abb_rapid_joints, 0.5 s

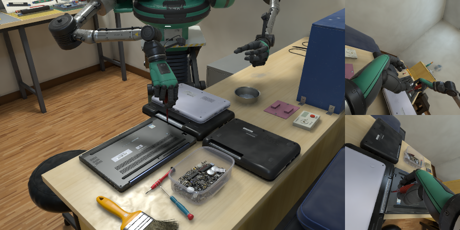R joints 68 43 -72 115 43 -75 46, 488 -71 99, -5 -10 -99, 92 38 -8, 9, tips 16 33 124, 24 58 126, 6 56 125, -10 43 56, -22 42 51. L joints -66 59 31 138 41 22 95, 363 211 207, 37 -93 -2, -93 -36 -3, 42, tips 15 -18 124, 23 -75 126, 6 -75 125, -10 -40 66, -21 -39 60. Torso joints 228. Base. Camera 1373 -137 584, -85 8 -51, 11 99 -2
T_ROB_R: MoveAbsJ [67.6,42.6,-72.5,114.7,42.6,-75.2,46.0], vmax, fine, tool0;
T_ROB_R: g_MoveTo 9.4;
T_ROB_R: Set_thumb [15.6,32.7,124.2];
T_ROB_R: Set_index [23.6,58.1,125.6];
T_ROB_R: Set_middle [5.9,56.2,124.8];
T_ROB_R: Set_ring [-9.8,43.5,55.8];
T_ROB_R: Set_little [-21.6,42.3,50.5];
T_ROB_L: MoveAbsJ [-66.2,58.6,31.3,137.5,41.0,22.2,94.9], vmax, fine, tool0;
T_ROB_L: g_MoveTo 41.8;
T_ROB_L: Set_thumb [14.5,-18.1,124.5];
T_ROB_L: Set_index [23.2,-74.8,125.6];
T_ROB_L: Set_middle [5.9,-74.9,125.4];
T_ROB_L: Set_ring [-10.2,-40.4,66.1];
T_ROB_L: Set_little [-21.4,-38.8,59.6];
Set_torso [227.9];
Set_base [0.0,0.0,0.0];

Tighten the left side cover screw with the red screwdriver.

T_ROB_R: MoveAbsJ [73.0,43.4,-73.1,98.9,87.8,-63.5,-36.2], vmax, fine, tool0;
T_ROB_R: g_MoveTo 0.6;
T_ROB_R: Set_thumb [18.1,48.9,119.0];
T_ROB_R: Set_index [21.6,47.7,121.3];
T_ROB_R: Set_middle [5.9,53.2,123.6];
T_ROB_R: Set_ring [-9.9,43.6,55.7];
T_ROB_R: Set_little [-21.2,42.4,50.5];
T_ROB_L: g_MoveTo 42.0;
T_ROB_L: Set_thumb [14.6,-18.2,124.5];
T_ROB_L: Set_index [23.2,-74.9,125.5];
T_ROB_L: Set_middle [5.9,-75.0,125.4];
T_ROB_L: Set_ring [-10.2,-40.5,65.6];
T_ROB_L: Set_little [-21.1,-38.8,59.6];
